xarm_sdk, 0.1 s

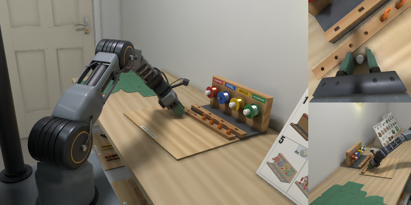R 592 336 829, 58 -28 -76, -43 -90 0, 35. Base. Camera -4 -639 1314, 40 84 -37, 90 -43 2
arm.set_servo_cartesian([592.0, 336.5, 829.4, -179.9, -40.3, -25.5])
arm.set_gripper_position(320)
base.move(0.0, 0.0, 0.0)

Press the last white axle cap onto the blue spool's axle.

arm.set_servo_cartesian([592.1, 336.6, 826.3, -179.9, -40.1, -25.6])
arm.set_gripper_position(0)
